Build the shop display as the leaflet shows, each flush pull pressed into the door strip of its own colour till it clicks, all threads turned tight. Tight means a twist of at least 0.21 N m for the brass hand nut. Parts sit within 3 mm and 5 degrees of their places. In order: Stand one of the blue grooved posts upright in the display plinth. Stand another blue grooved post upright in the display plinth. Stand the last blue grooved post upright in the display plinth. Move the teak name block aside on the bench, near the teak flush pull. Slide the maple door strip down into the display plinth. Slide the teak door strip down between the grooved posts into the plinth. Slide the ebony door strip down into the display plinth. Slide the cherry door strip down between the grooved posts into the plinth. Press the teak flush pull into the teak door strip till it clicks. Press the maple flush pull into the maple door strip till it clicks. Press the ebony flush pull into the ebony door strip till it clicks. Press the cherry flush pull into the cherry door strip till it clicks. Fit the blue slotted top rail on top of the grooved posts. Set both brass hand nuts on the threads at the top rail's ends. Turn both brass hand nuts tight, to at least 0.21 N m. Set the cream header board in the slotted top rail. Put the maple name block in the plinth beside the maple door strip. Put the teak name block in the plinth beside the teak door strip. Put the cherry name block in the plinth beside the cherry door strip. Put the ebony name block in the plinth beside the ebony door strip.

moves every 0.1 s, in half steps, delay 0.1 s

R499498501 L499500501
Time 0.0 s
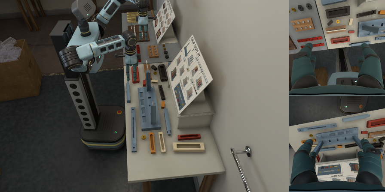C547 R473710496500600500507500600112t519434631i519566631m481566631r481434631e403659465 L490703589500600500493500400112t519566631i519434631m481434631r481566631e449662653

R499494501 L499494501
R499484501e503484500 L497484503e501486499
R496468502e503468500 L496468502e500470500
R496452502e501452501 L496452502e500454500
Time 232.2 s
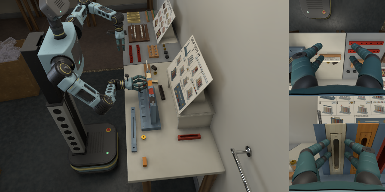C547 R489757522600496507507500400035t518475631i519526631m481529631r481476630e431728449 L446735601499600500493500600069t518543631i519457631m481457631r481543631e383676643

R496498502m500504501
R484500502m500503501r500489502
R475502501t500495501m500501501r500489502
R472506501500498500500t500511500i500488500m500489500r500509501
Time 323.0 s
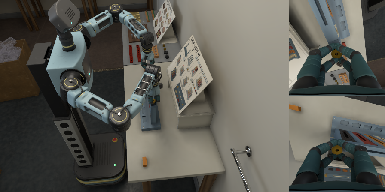C547 R501734459500600500492500600000t519495630i519507629m481507630r481496630e463690393 L495734533500600500411500545000t520499629i519492632m481499629r481506632e446665590

R499498501500632500500 L496500499500630500500
R499498501500630500500 L496500499500632500500
R497498500500630500500m500493497 L496500499500632500500e506504494
R497498500501630499500t499507497 L496500499500632500500
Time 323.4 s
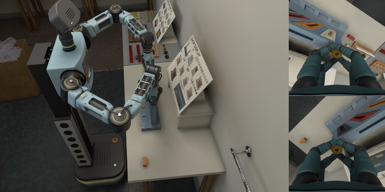C547 R501734459499600500565500576000t519495630i519507629m481504629r481498629e463691394 L495734533500600500468500595000t520499630i519492632m481499629r481507632e446667591

R497498500501632499500e500504503 L496500499500630500500
R497498500500632500500 L496500499500630500500
R499498501500630500500 L496500499500630500500
R499498501500630500500 L497500500500632500500
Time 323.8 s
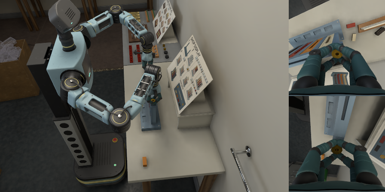C547 R501734459500600500600500508000t519495630i519507629m481504629r481498629e463692394 L495734533500600500543500590000t520500630i519493632m481500629r481508632e446668591

R499498501500630500500 L497500500501632499500e503504497
R499498501500630500500 L497500500501630499500
R499498501499630499500e502506504 L497500500501630499500
R499498501499632499500 L497500500500630500500
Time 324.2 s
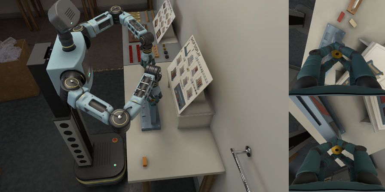C547 R501734459500600501577501436000t519495630i519507629m481505629r481498629e462694395 L495734533500600501594500533000t520500630i519493632m481499629r481508632e446669591

R499498501499632499500 L497500500500630500500e503502497
R500498500500632500500 L497500500500630500500
R500498500500616500500i500491496r500506497 L497500500500614500500m500509496r500484492
R499498499500540500500t500503499i500495498m500497498r500501499 L497500500500540500500t499499499i500510495m500503498r500490495
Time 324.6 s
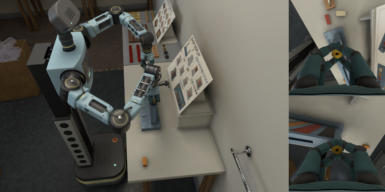C547 R501734459500600500509500400000t519495630i519507629m481505629r481499628e462696395 L495734533500600501591500458000t520499630i519493632m481500629r481507632e446669591

R499498499500454500500t500495500i500503500m500505500r500492501 L499500499500454500500t499509501i500500498m500493501r500500498e501500499
R499498499501390499500t500490501i500508502m500510502r500486503 L499500499500392500500t499515501i500492499m500486502r500507499
R500498500501366499500t499489501i500508501m500512502r500486502 L499500499500368500500t499516501i500489500m500484502r500510500e503490494
R499500499500360500500t499490501i500507501m500511502r500488502e504484498 L497500500500362500500t499513500i500489500m500486501r500511500
